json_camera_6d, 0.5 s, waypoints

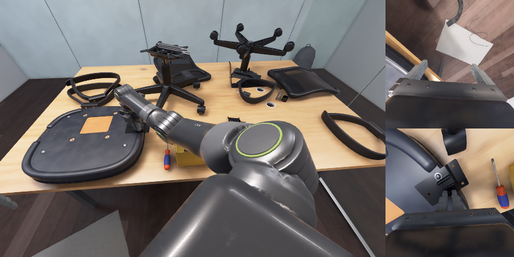R -285 -3 812, 0 69 73, 93 26 -25, 10. L -599 272 456, 0 69 72, -65 55 -53, 110. Camera 683, 0 -69 -73
{"right": {"position": [-0.285, -0.003, 0.812], "rotation": [0.360, -0.678, 0.641, 0.933, 0.262, -0.247], "gripper": 0.010}, "left": {"position": [-0.599, 0.272, 0.456], "rotation": [0.763, 0.470, -0.444, -0.646, 0.550, -0.529], "gripper": 0.110}}

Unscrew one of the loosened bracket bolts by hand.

{"right": {"position": [-0.286, -0.002, 0.812], "rotation": [-0.565, -0.600, 0.566, 0.825, -0.410, 0.389], "gripper": 0.025}, "left": {"position": [-0.599, 0.272, 0.456], "rotation": [0.763, 0.470, -0.443, -0.646, 0.551, -0.528], "gripper": 0.110}}
